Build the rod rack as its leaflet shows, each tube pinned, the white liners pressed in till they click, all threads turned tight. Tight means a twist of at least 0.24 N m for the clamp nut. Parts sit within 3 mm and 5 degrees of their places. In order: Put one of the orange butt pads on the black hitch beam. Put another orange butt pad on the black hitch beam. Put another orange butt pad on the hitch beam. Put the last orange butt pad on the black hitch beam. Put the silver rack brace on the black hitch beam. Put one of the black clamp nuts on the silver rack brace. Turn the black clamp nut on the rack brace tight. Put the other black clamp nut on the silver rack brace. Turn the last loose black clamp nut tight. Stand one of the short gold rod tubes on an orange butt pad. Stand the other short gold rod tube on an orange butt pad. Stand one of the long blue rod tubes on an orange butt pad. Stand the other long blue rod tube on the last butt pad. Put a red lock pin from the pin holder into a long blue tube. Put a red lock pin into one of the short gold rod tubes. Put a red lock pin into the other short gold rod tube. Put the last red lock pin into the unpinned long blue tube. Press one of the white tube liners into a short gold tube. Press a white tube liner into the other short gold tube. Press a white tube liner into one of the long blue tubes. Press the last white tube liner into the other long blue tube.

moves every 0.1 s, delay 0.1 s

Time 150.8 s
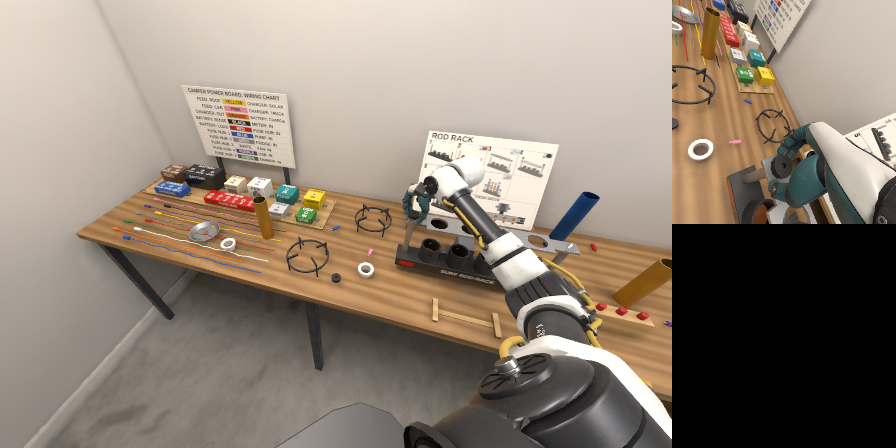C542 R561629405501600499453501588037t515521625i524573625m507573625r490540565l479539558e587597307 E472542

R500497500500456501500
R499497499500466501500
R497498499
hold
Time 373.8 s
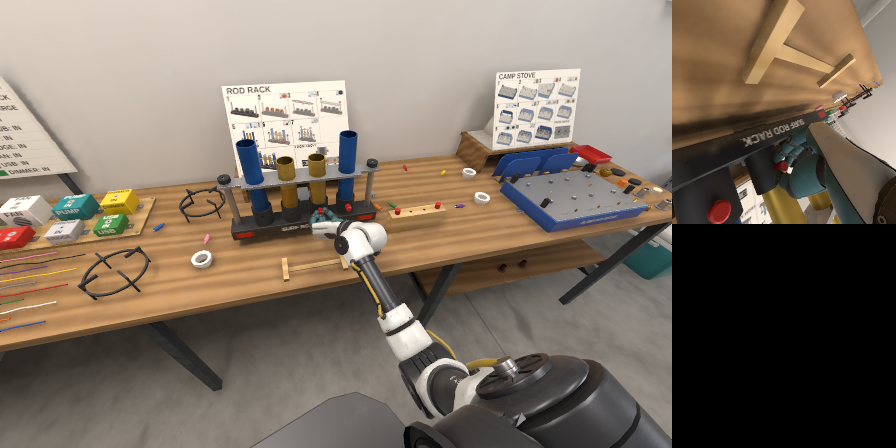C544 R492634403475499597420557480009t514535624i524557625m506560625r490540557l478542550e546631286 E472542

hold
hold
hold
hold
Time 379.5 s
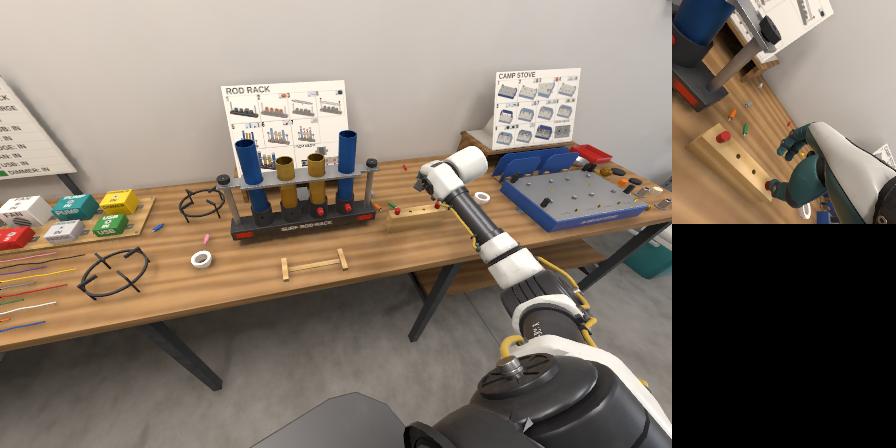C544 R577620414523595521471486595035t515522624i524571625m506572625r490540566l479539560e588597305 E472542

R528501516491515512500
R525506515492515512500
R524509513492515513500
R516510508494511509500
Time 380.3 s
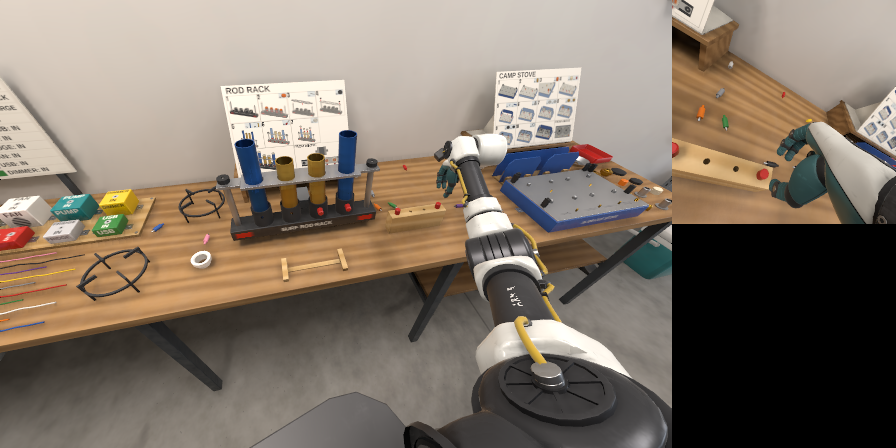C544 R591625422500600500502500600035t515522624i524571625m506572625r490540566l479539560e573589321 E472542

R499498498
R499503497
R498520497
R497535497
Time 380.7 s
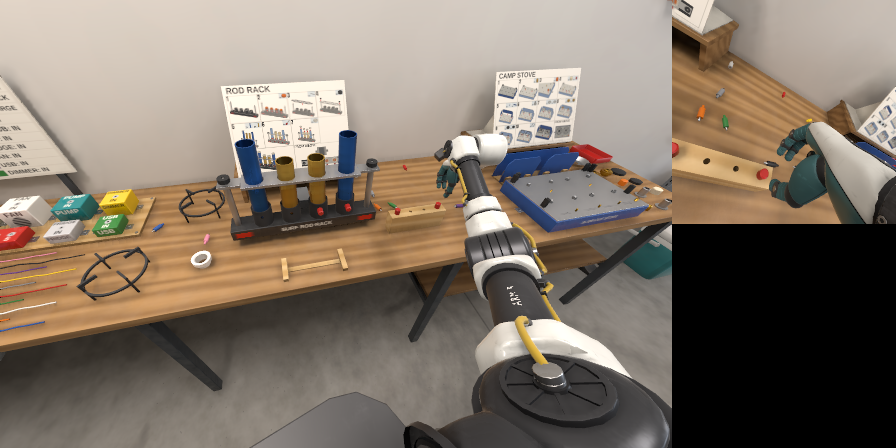C544 R591625423500600499502501600035t515522624i524571625m506572625r490540566l479539560e573588321 E472542

R497539497
R499529498501501499500
R499514498
R499504497
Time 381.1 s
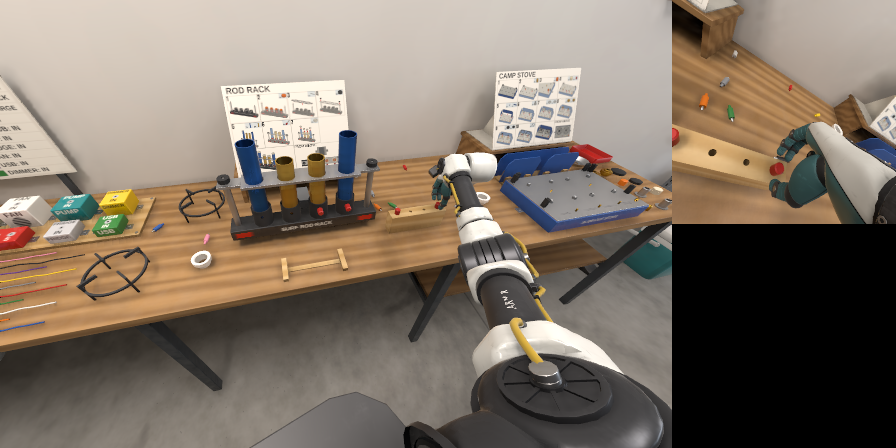C544 R591637422500600499502501600035t515522624i524571625m506571625r490540566l479539560e570592321 E472542

hold
hold
hold
hold
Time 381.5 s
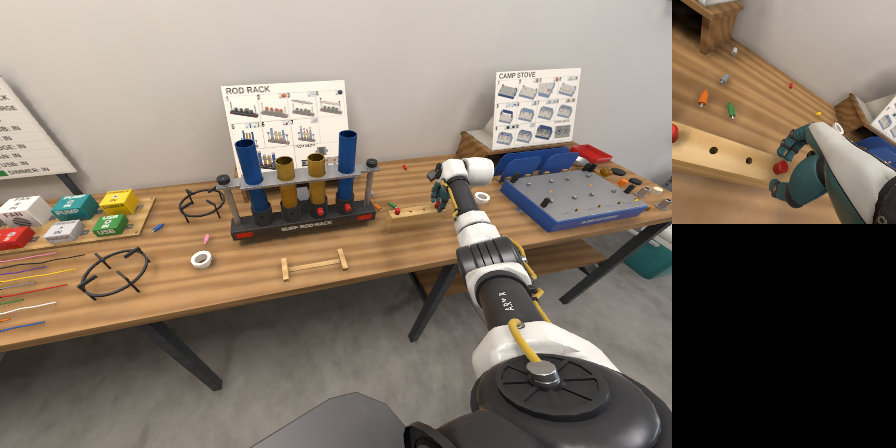C544 R591640422500600500503500600035t515522624i524571625m506571625r490540566l479539560e570593320 E472542

hold
R499496497
hold
R500497497
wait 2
Rt500501500m501499500
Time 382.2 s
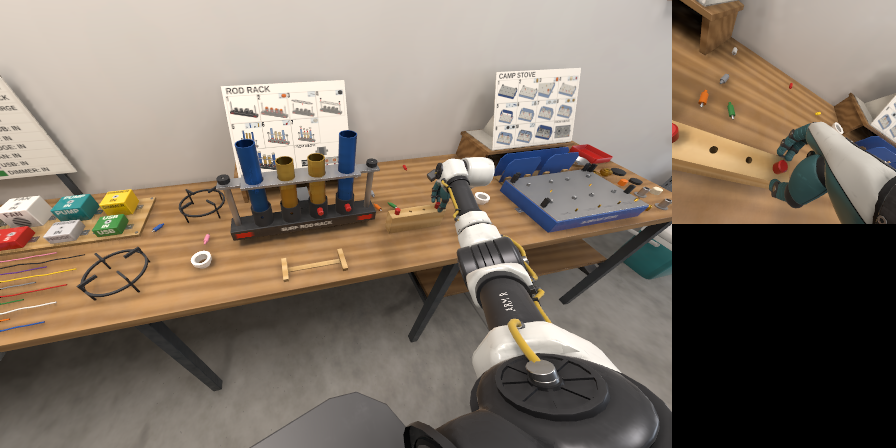C544 R591640422500600500503500600035t515522624i524571625m506571625r490540566l479539560e571593320 E472542

Rt500505500i500496500m501495500
hold
Rt500505500i500496500m500495500
Rt500504500i500496500m500495500
Rt500504500i500496500m500495500
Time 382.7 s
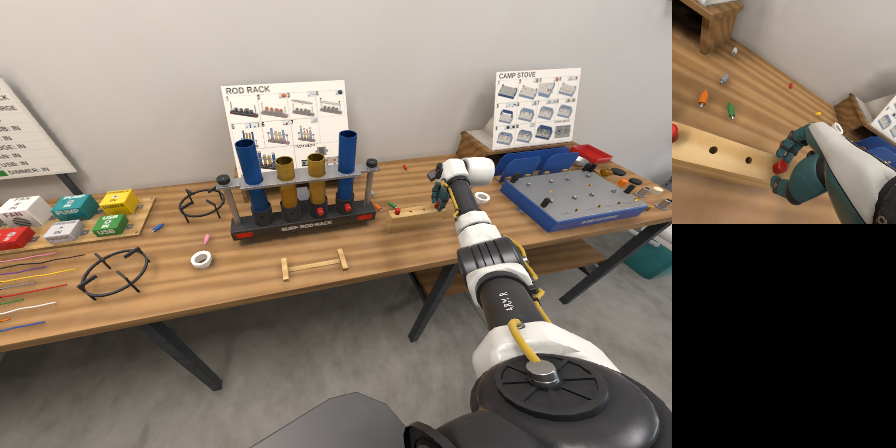C544 R591640422500600500503500600026t515527624i524568625m507567625r490540566l479539560e571593320 E472542

Rt500504500i500496500m500495500
Rt500504500i500496500m500495500
Rt500504500i500496500m500495500
Rt500504500i500495500m500495500
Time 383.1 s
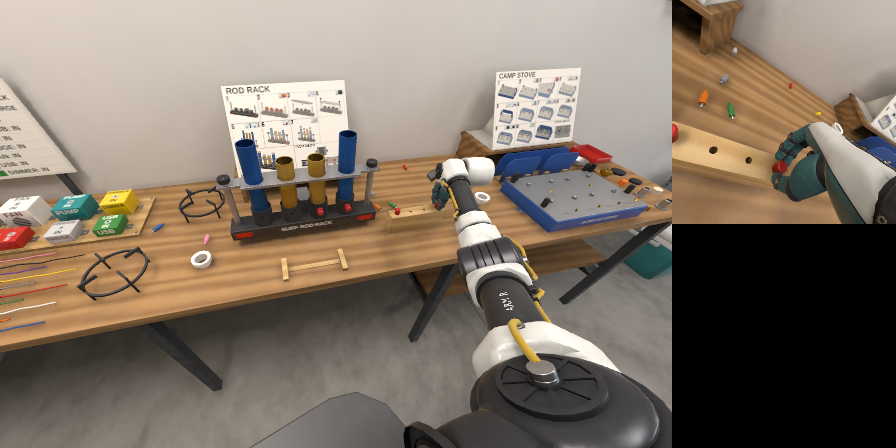C544 R591640422500600500503500600015t515531624i524562625m507560626r490540566l479539560e571593320 E472542

Rt500499500i500495500m500500499
Ri500495500
Rt500502499i499500500m499497499
Rt500510498i499498499m499494499r500500499l500500499
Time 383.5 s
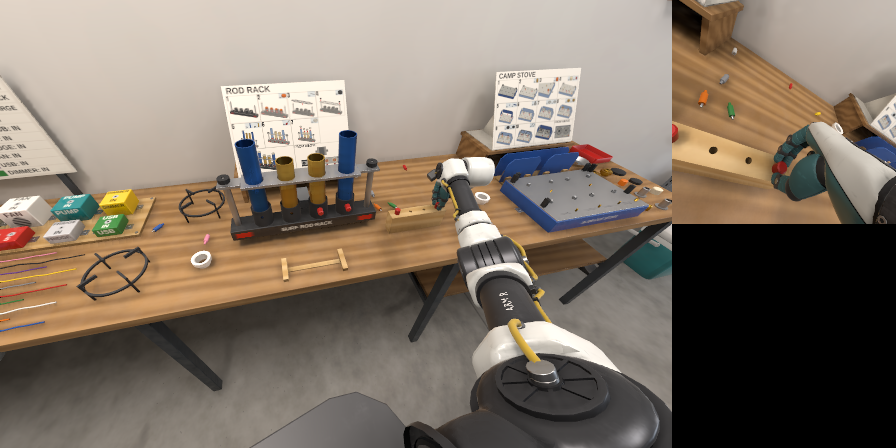C544 R591640422500600500503500600014t515531625i524558626m507560625r490540566l479539560e571593320 E472542

Rt501514497i499496498m499492498r500500497l501500497
R499487497i499494498
R499471497r500500497
R500458498m500493497r500500497l501500497
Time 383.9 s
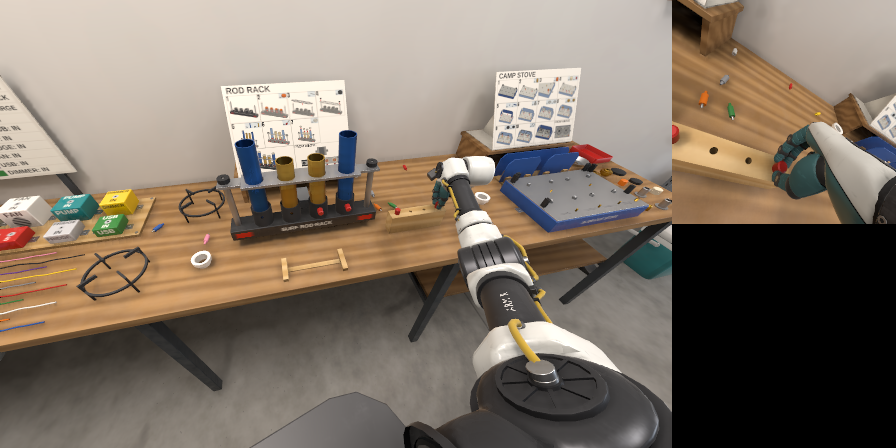C544 R591638422500600500503500600010t516534625i524558625m506558626r490540563l479539557e571593320 E472542

R500454498
R498454497500499499500
R496454496500497498500t500511496r500501497l500500498
R491462493500494494500
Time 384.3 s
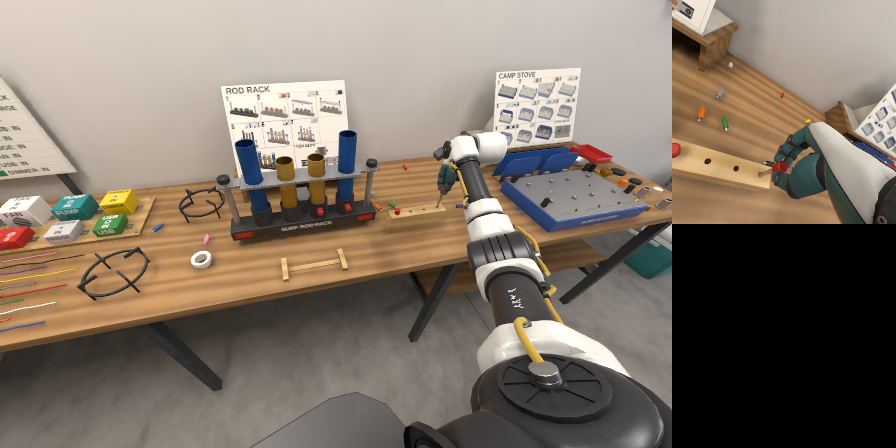C544 R590621422501600500502500600010t515533625i524558625m506558626r490540560l479539555e574589320 E472542

R486473489500490490500
R480485485500487487500r500501498l500501498
R479491484500485486500m500492496
R478494483500485486500t500513496i499494498m500491496
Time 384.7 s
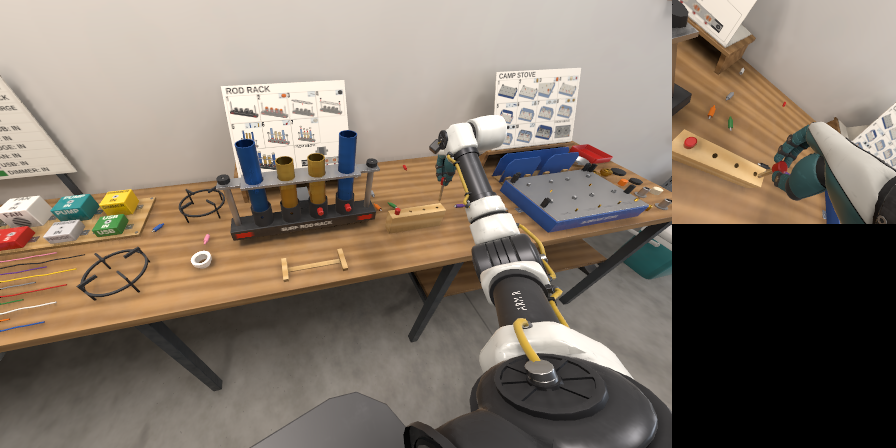C544 R586612418515599502489500599010t515533624i524558625m506558626r490541558l479540552e576590319 E472542

R477495483500485486500t500515496r499501499l500501499
R477496482500486486500t500516495i499493498m499491496
R477497483500486486500l500501499
R477498483499486486500r500501499
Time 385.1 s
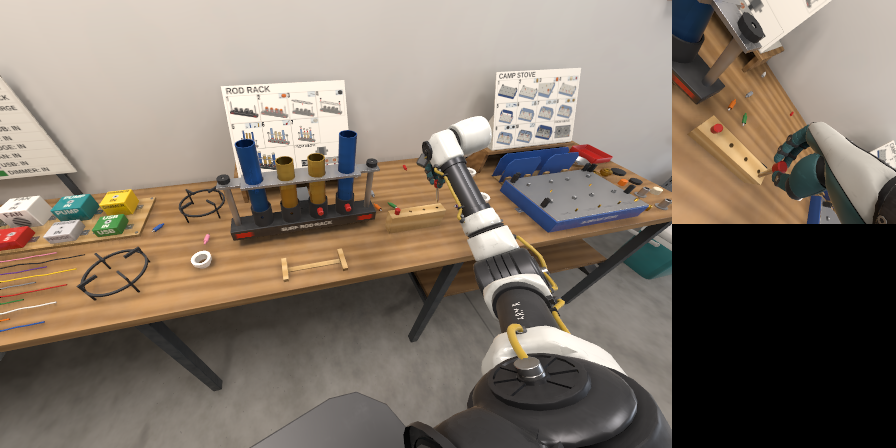C544 R579611413531595506472503596010t515534624i524558625m507558626r490542557l478541551e578595315 E472542

R478498483499486486500
R478499482500486486500
R478499482500486486500t500513496i498496498
R478499482500486486500t500514495i498495498m500490495
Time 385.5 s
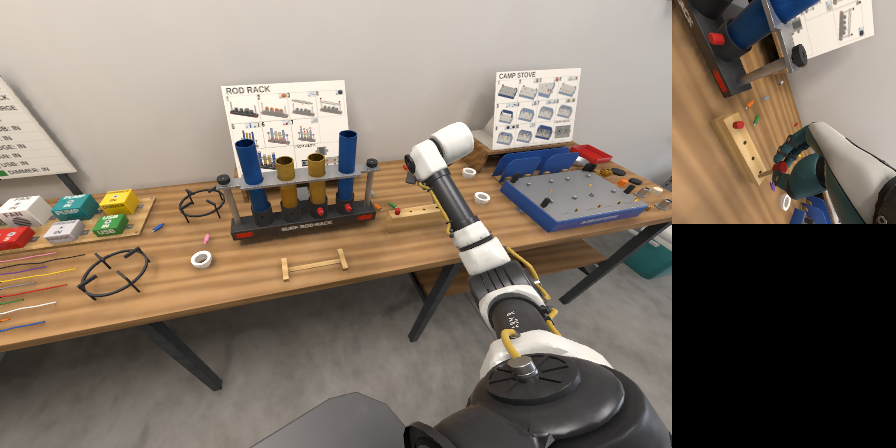C544 R571611407547587513456510589009t515534624i524557625m506558626r490543556l478542551e577600311 E472542

R478499483500486486500t500515495
R478500483500485486500t499513496i499495498m500491496
R478500483500485486500t499511496i499496498m500492496
R478500482500486486500t499510497i499496499
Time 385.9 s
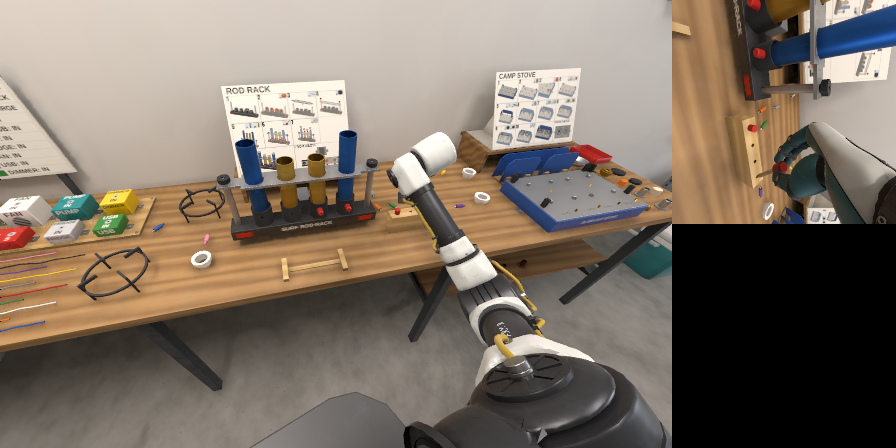C544 R562611401560576525441521578009t515534624i524557625m506558626r490543556l478542551e573607308 E472542

R478500482500486485500
R478501482500486485500i499497499
R478501482500486485500
R479501482500486486500t499512496
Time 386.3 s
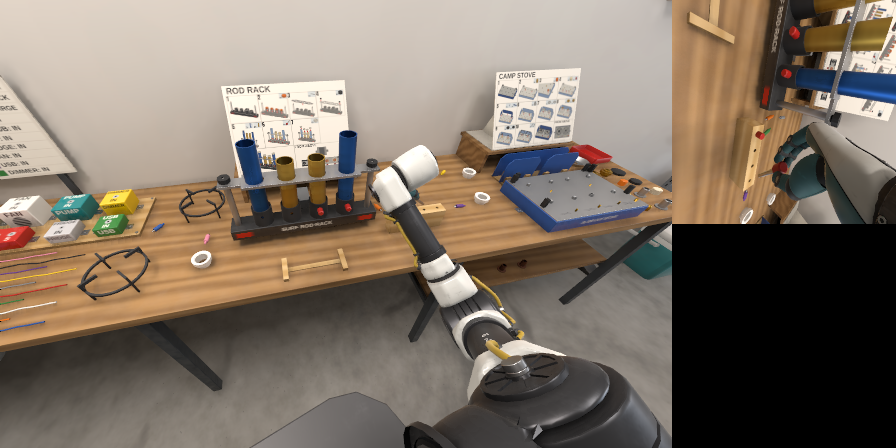C544 R554611395568563538432533565010t515533624i523557625m506558625r490543556l478542551e566614305 E472542

R479501482500486486500
R484500486500489489500
hold
R498499498
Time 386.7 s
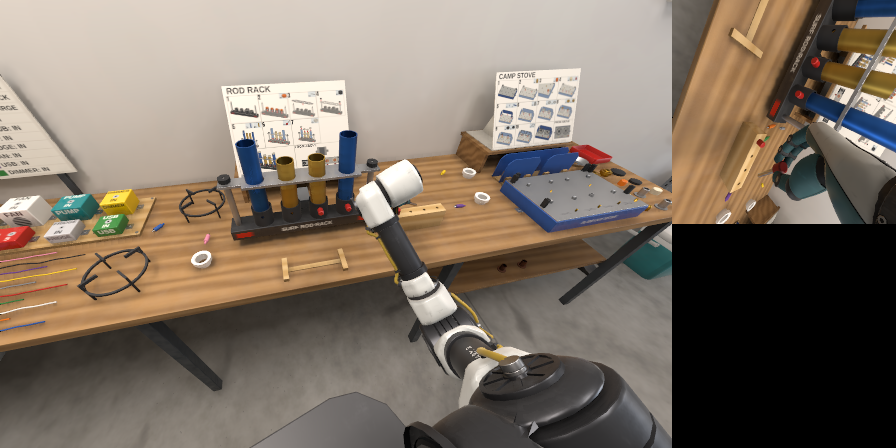C544 R548611390570551549429545554010t515533624i523558625m506558625r490543556l478542551e557621300 E472542

hold
hold
hold
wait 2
R499499499
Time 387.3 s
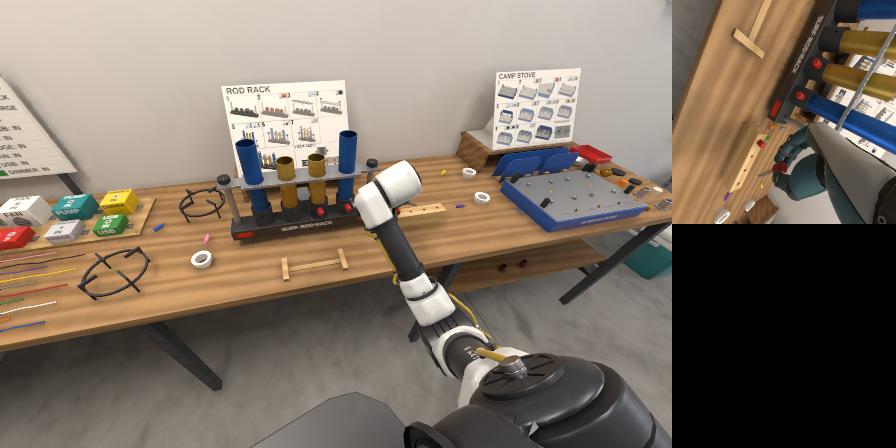C544 R547612390570552549429545554010t515533624i523558625m506558625r490543556l478542551e556622300 E472542

hold
hold
hold
Rm499491496 B500501502
B499510511
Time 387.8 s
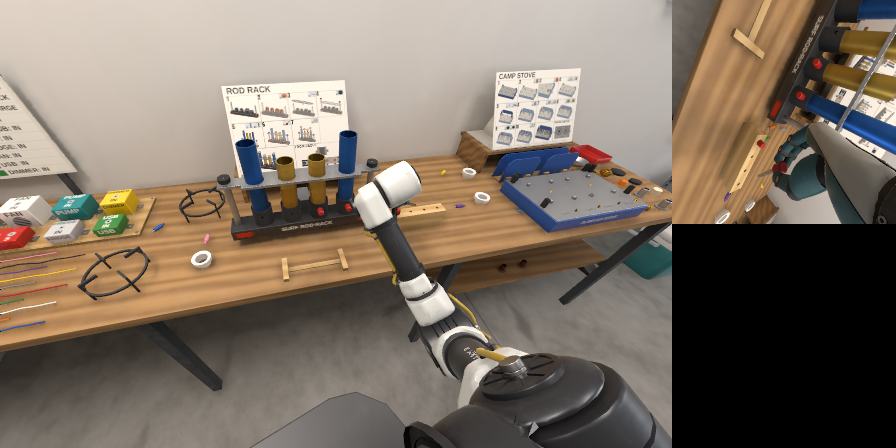C544 R547612390570552549429545554010t515533624i523558625m506558625r490543556l478542551e556622300 E472542

B497524527
B495539544
B494549556
Rm500490495 B493554561
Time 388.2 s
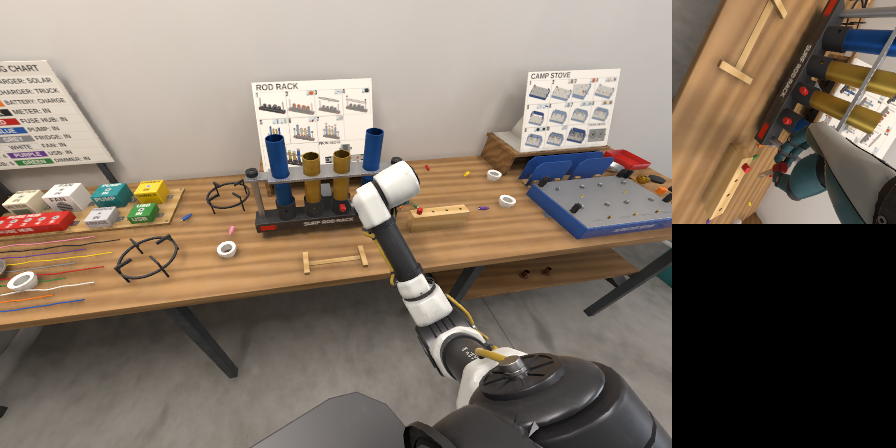C544 R546612389570552549429545554010t515533624i523558625m506558625r490543556l478542551e556622299 E472542

B493552560
B494544551
R506500500500500500500 B496531536
Rt499513496 B498515517
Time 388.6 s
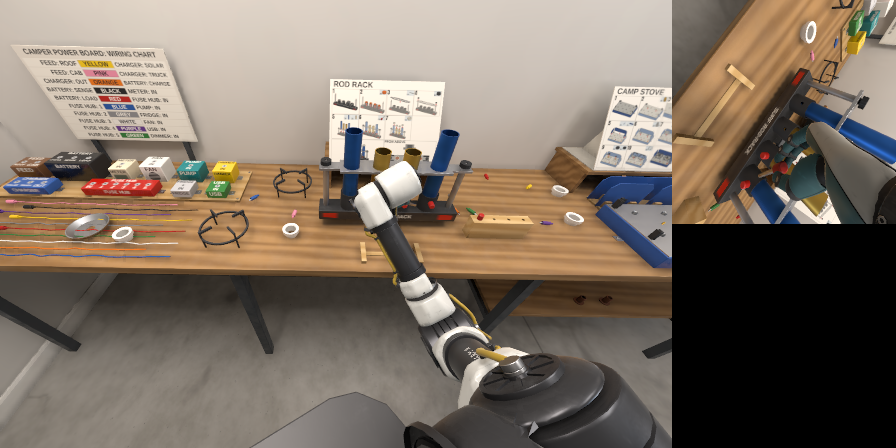C544 R548612390570551549429546554010t515533624i523558625m506558625r490543556l478542551e561622300 E472542

hold
hold
R501499501
hold
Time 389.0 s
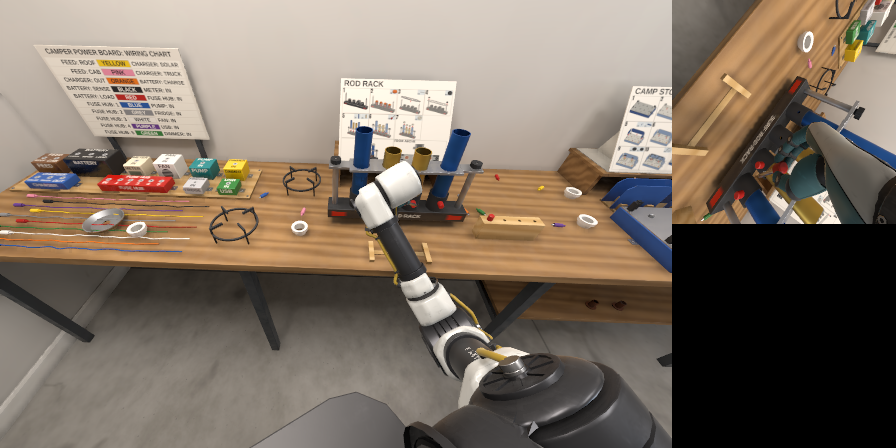C544 R548613390570552549429546554010t515533624i523558625m506558625r490543556l478542551e556622299 E472542

hold
hold
hold
hold
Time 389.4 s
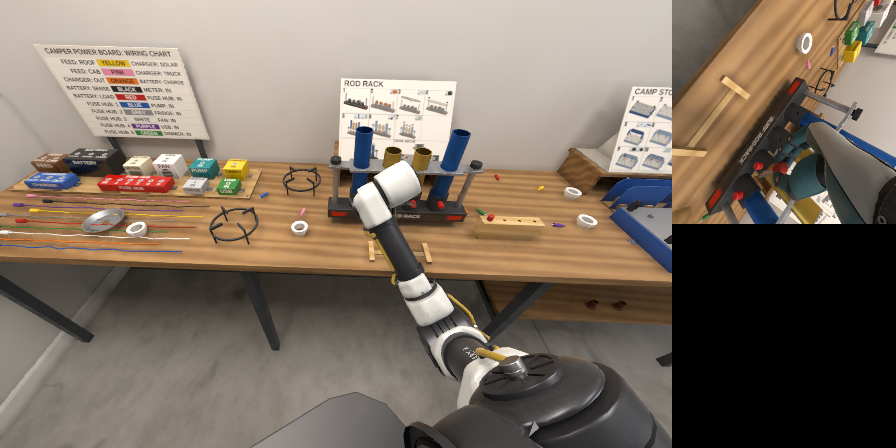C544 R547612390570551549429545554010t515533624i523558625m506558625r490543556l478542551e556622300 E472542

hold
hold
R499499498500495494500
R499501497500489489500
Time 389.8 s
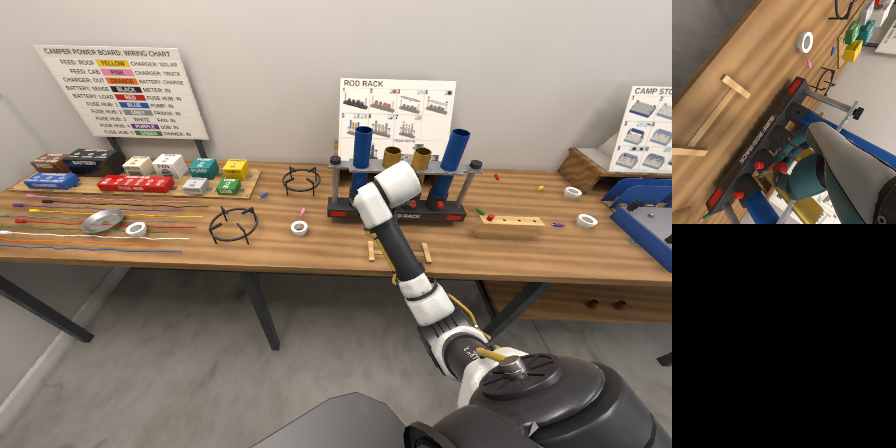C544 R547612390570551549429546554010t515533624i523558625m506558625r490543556l478542551e556622300 E472542

R499503497500485486500
R499503497501485486500
R500503497501485485500
R500502497501485485500
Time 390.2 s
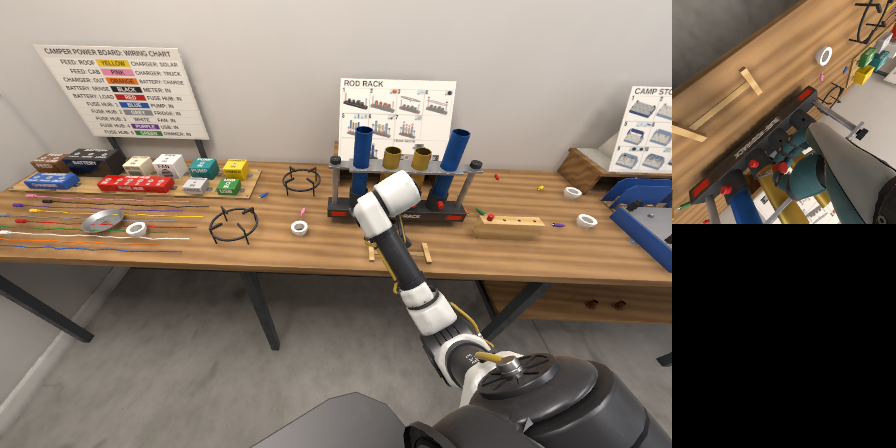C544 R547613390568538563430559540010t515533624i523558625m506558625r490543556l478542551e557624296 E472542

R500502497500485485500
R500502497500486485500
R500503497500485485500
R500503498500485485500
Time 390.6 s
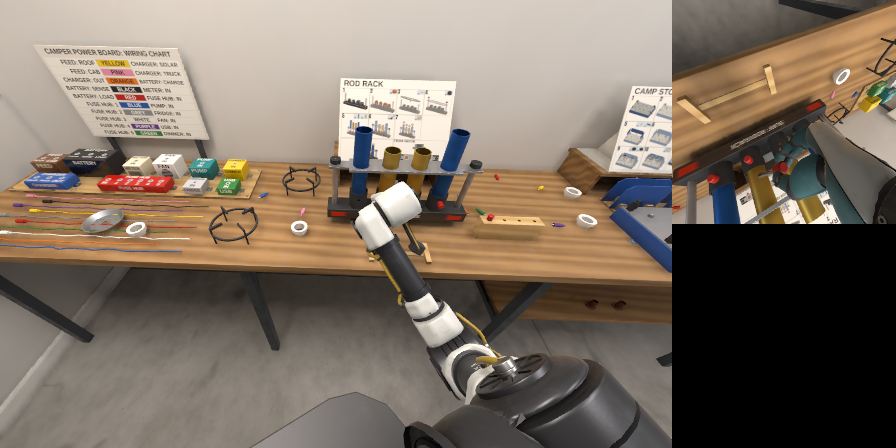C544 R547614390561525575436572527010t515533624i523558625m506558625r490543556l478542551e559625292 E472542

R501502498500485486500m500489494
R501502498500486486500
R501502497501486485500t499514496
R500502498501485485500
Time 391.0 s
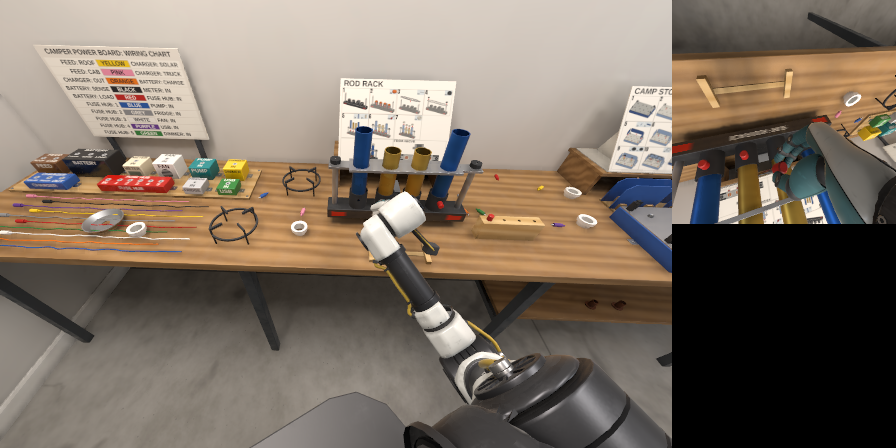C544 R547615390548515586447583516010t515533624i523558625m507558625r490543556l478542551e565626288 E472542

R501502498500485485500t499515495
R501502498500485486500t499516495m499488494
R501502498500485486500
R501502498500485485500
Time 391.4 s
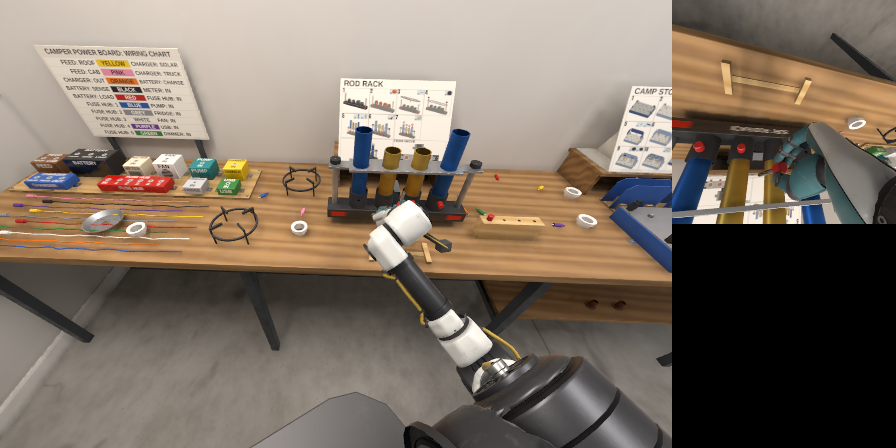C544 R547617390532506595462592507010t514533624i523558625m507558625r490543556l478542551e571625284 E472542

R501501499500486485500
R501502499501485485500
R501502499500485485500
R501502499500486486500
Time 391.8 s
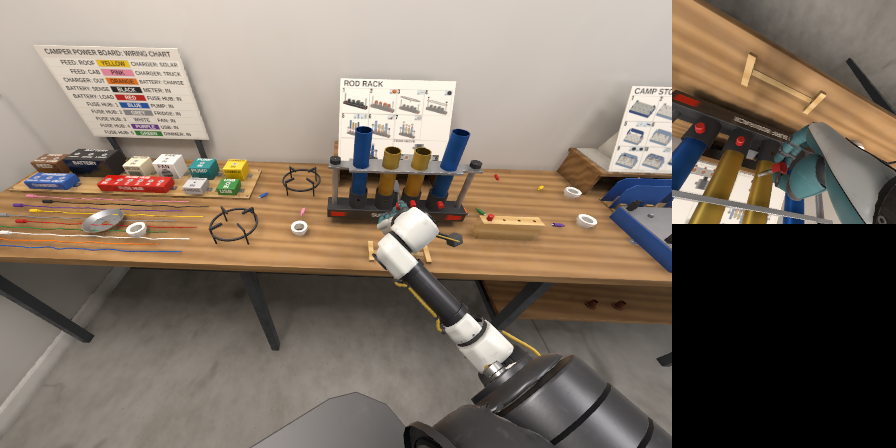C544 R547618390513501599481598502010t514533624i523558625m507558625r490543556l478542551e579621282 E472542

R500500499500491491500
hold
R499498499
hold
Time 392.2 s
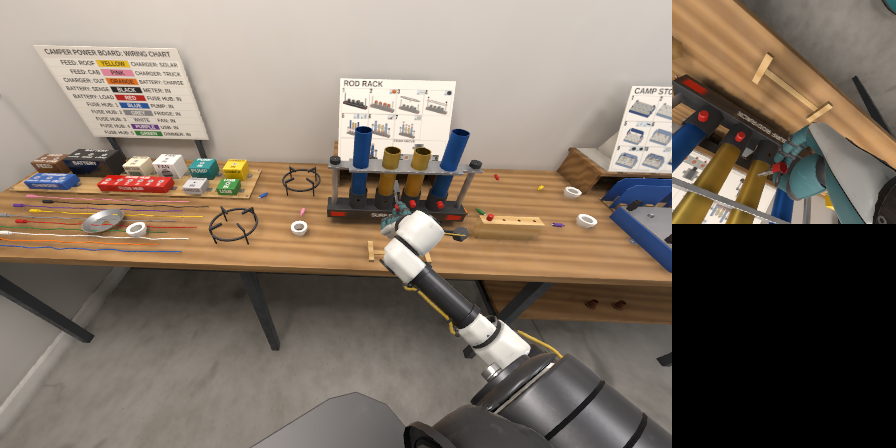C544 R547618390503500600491600500010t514533624i523558625m507558625r490543556l478542551e585618280 E472542

hold
Rt501516495m499492496r500498501
hold
hold
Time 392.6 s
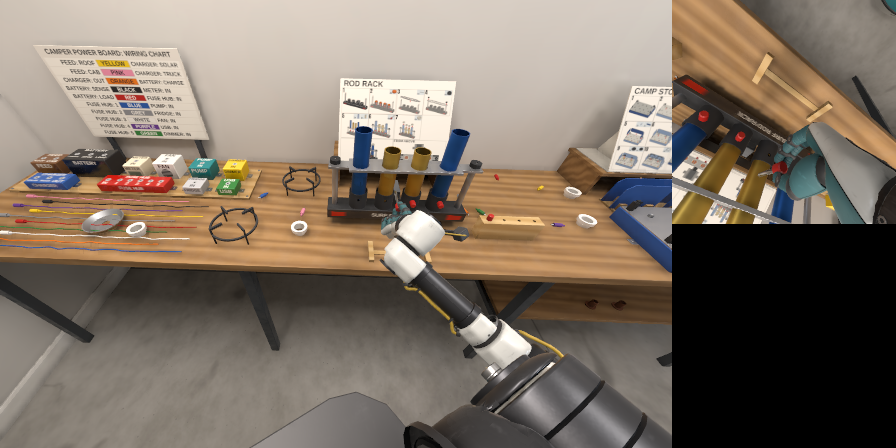C544 R547618390503500600491600500010t514533624i523558625m507558625r490543556l478542551e585618280 E472542

Rt500515495i500496499r500498501
hold
Rm499493497
hold
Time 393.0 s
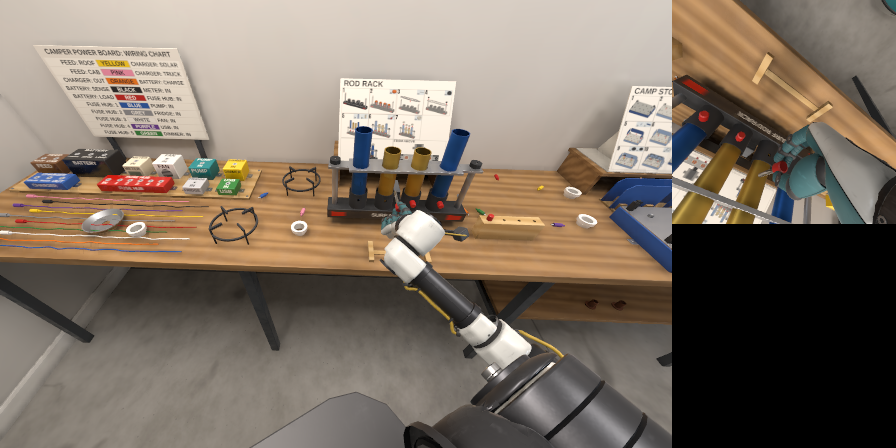C544 R547618390503500600491600500010t514534624i524558625m507559625r490540557l478542551e585618280 E472542

hold
hold
R496509501
R494519503
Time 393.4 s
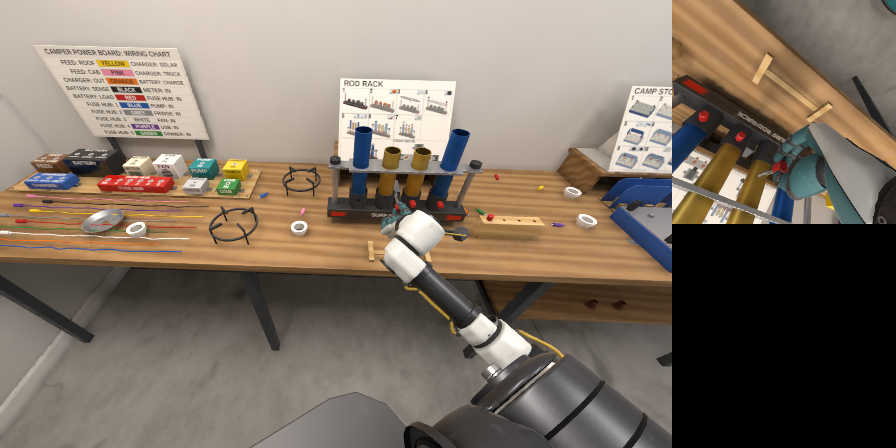C544 R547618390503500600491600500010t514534624i524558625m507560625r490539557l478542551e585618281 E472542

R492527504
R491526504
R491526504
R492522505
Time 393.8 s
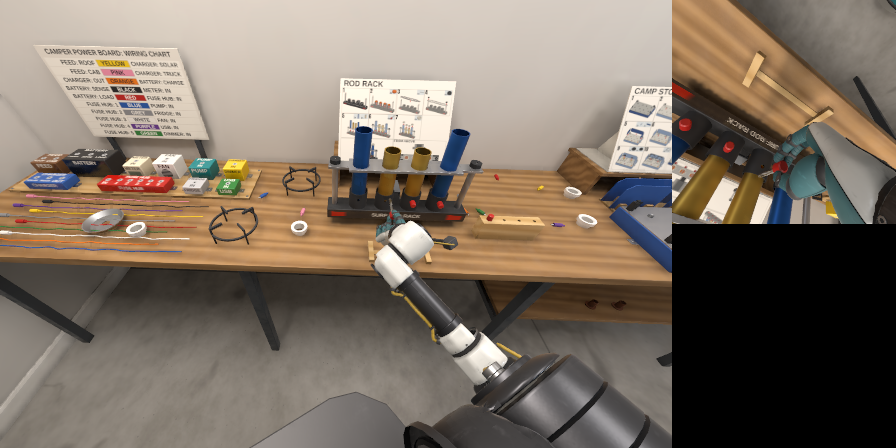C544 R545629391503500600491600500010t514534624i524558625m507560625r490539557l478542551e577624277 E472542

R495514508
R498505511
R500500508
R500499503
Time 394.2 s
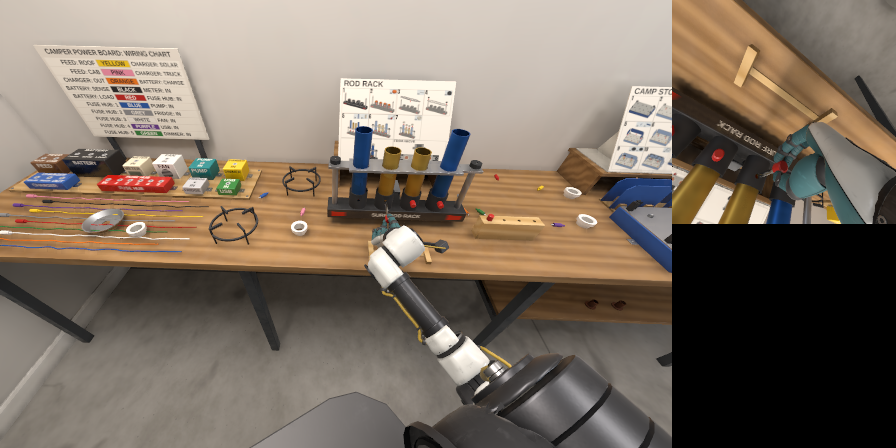C544 R543634395503500600491600500010t514534624i524558625m507560625r490539557l478542551e570628277 E472542

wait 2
R499498501
R499498503
R499498505
R499498506
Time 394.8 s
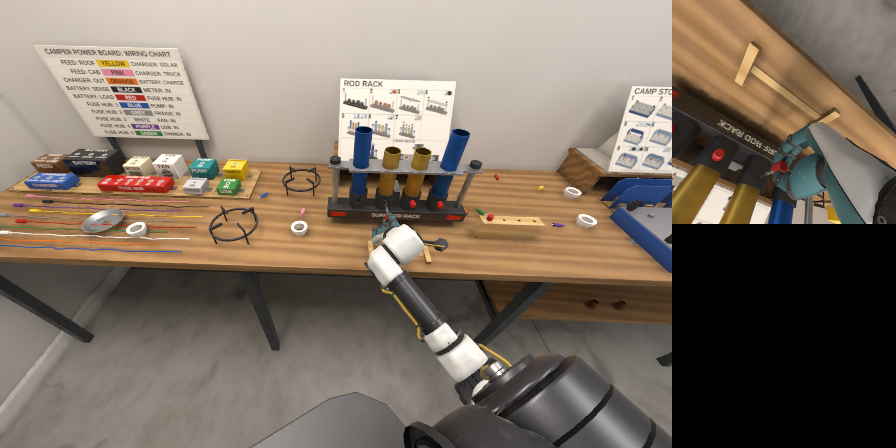C544 R543634396503500600491600500010t514534624i524558625m507560625r490539557l478542551e569628278 E472542

R500498506
R500498505
R500498505
R499498506
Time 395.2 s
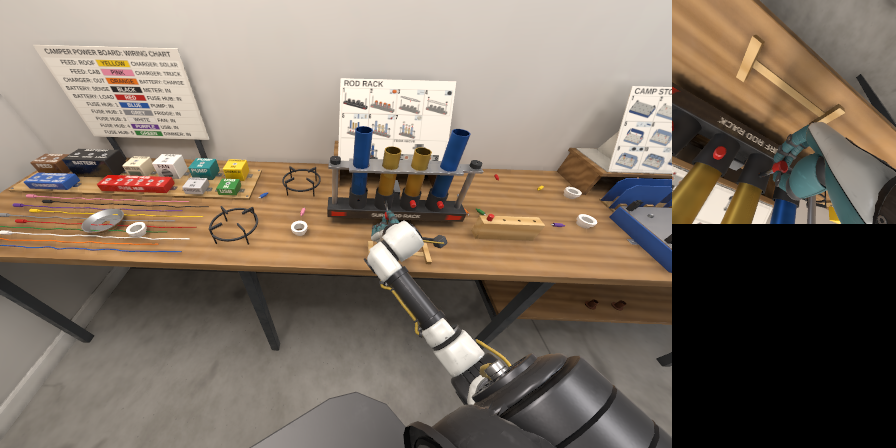C544 R543634398503500600491600500010t514534624i524558625m507560625r490539557l478542551e568627280 E472542

R499499506
R499499506
R500498505
R500498505
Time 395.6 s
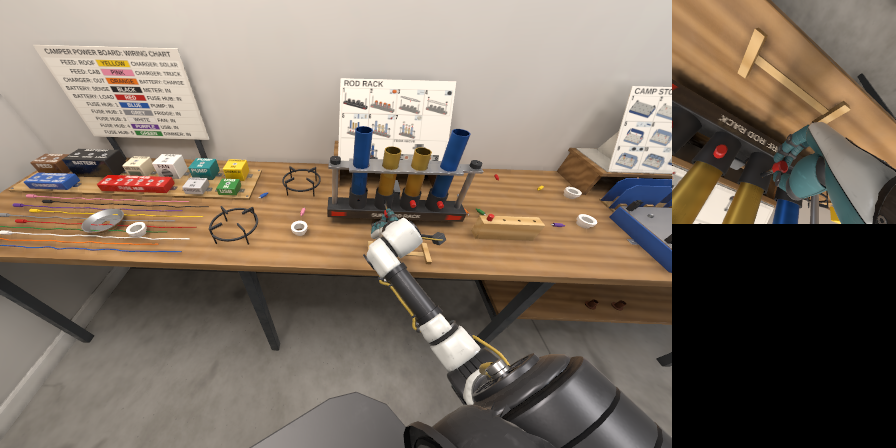C544 R543634401503500600491600500010t514534624i524558625m507560625r490539557l478542551e567627282 E472542

R500498505
R499498506
R499498506
R499498506
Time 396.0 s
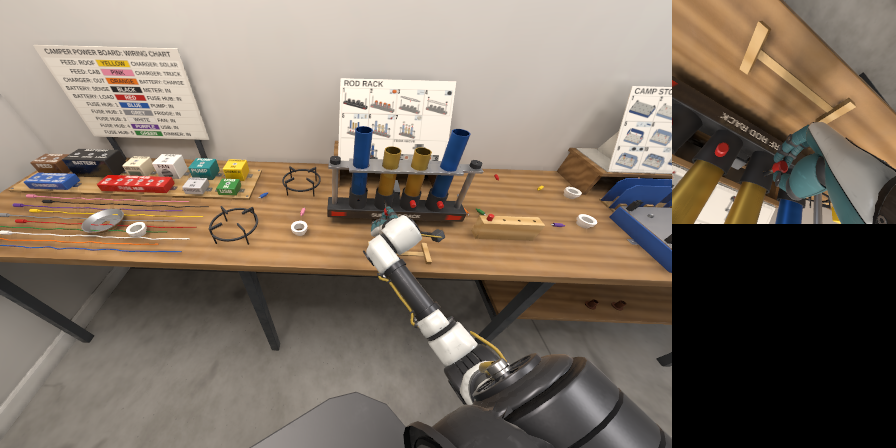C544 R543634404503500600491600500010t514534624i524558625m507560625r490539557l478542551e566627284 E472542

R500498505
R500498505
R500498505
R499498505
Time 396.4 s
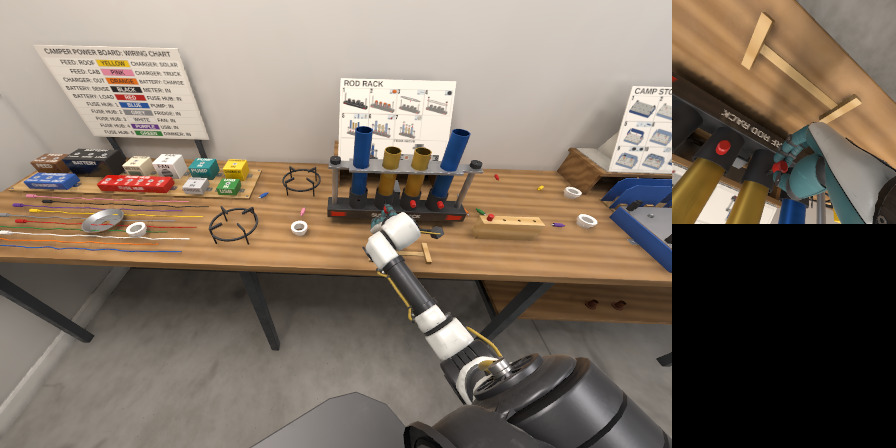C544 R544634406503500600491600500010t514534624i524558625m507560625r490539557l478542551e565626286 E472542

R499499505
R499498505
R500498506
R500498506
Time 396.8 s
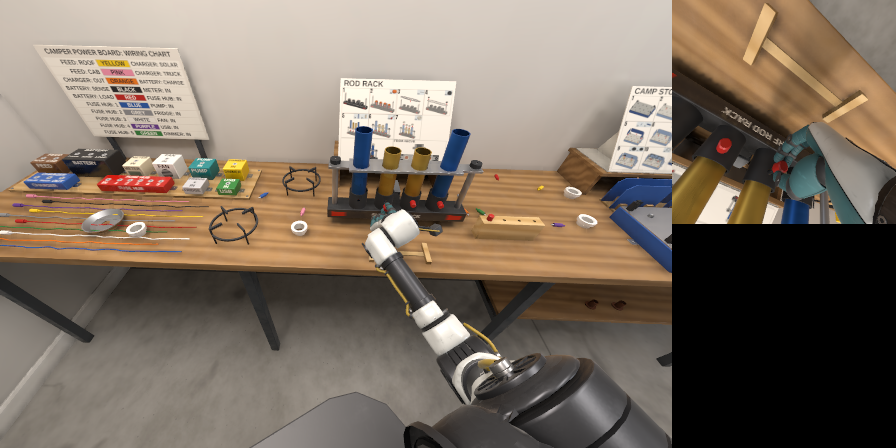C544 R544634408503500600491600500010t514534624i524558625m507560625r490539557l478542551e563626288 E472542

R500498506
R499498505
R499498505
R499498505
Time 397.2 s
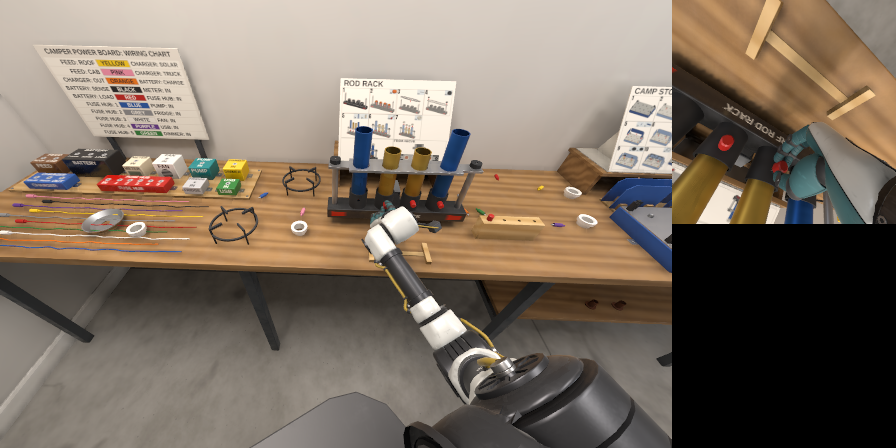C544 R544634411503500600491600500010t514534624i524558625m507560626r490539557l478542551e562626290 E472542

R500498505
R500498505
R500498505
R499498505
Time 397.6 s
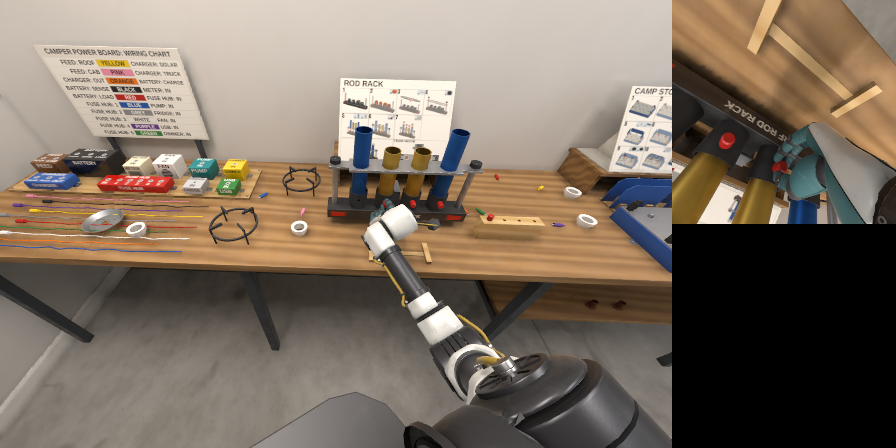C544 R544634413503500600491600500010t514534624i524558625m507560626r490539557l478542551e561625292 E472542

R499498499
hold
hold
hold
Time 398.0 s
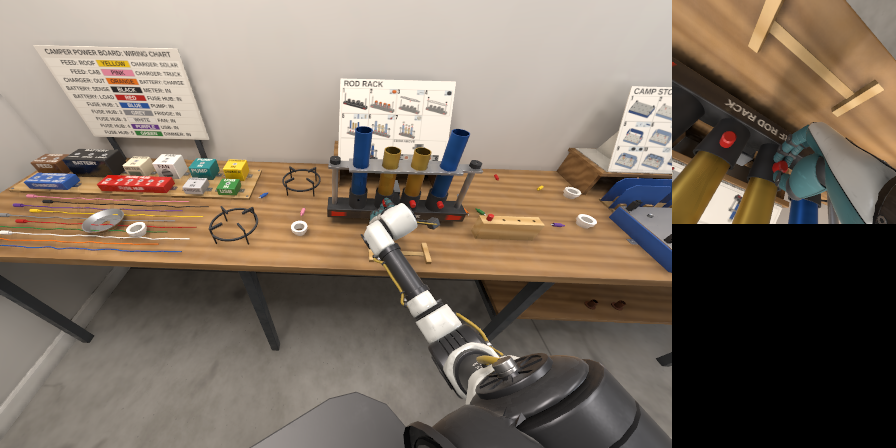C544 R544634414503500600491600500010t514535624i524558625m507560626r490539557l478542551e560625292 E472542

hold
hold
Rt500513496i499496499m500493497r500499501
Rt500506499i500498500m500497499
Rt500499500i500501500m500501500r500501500
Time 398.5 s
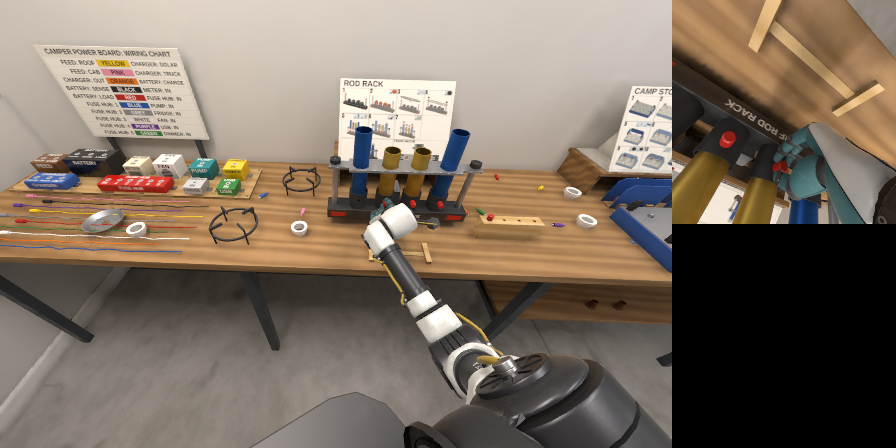C544 R544634414503500600491600500010t514535624i524559625m507560626r490539558l478542551e560625292 E472542

Rt500497500i500503500m500502500r500501499
Rt500496500i500505500m500504500
Rt500488500i501513500m500511500r500500502l500499501
Rt501490500i499511500r500500504l500498505
